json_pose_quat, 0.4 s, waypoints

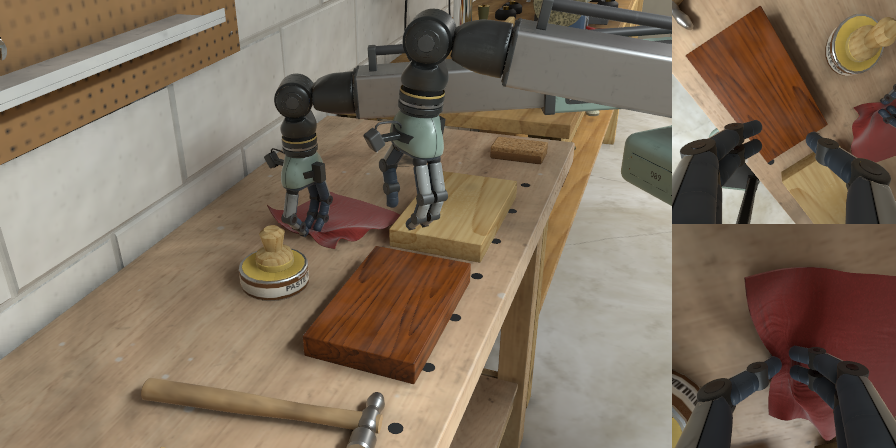R 666 -469 15, -2 -1 -100, -83 -56 2, 8, tips 0 -11 142, 12 13 144, -12 13 144. L 590 -215 154, 11 -7 -99, 17 -98 8, 48, tips 0 33 146, 12 -32 147, -12 -32 147. Camera 969 613 615, -28 -84 -47, -94 34 -5
{"right": {"position": [0.666, -0.469, 0.015], "rotation": [0.007, 0.884, -0.468, -0.005], "gripper": 0.008, "thumb": [0.000, -0.011, 0.142], "index": [0.012, 0.013, 0.144], "middle": [-0.012, 0.013, 0.144]}, "left": {"position": [0.590, -0.215, 0.154], "rotation": [0.038, 0.994, 0.087, 0.054], "gripper": 0.048, "thumb": [0.000, 0.033, 0.146], "index": [0.012, -0.032, 0.147], "middle": [-0.012, -0.032, 0.147]}}

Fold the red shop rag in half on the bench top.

{"right": {"position": [0.666, -0.469, 0.014], "gripper": 0.009, "thumb": [0.000, -0.013, 0.144], "index": [0.012, 0.012, 0.145], "middle": [-0.012, 0.013, 0.145]}, "left": {"position": [0.590, -0.214, 0.154]}}
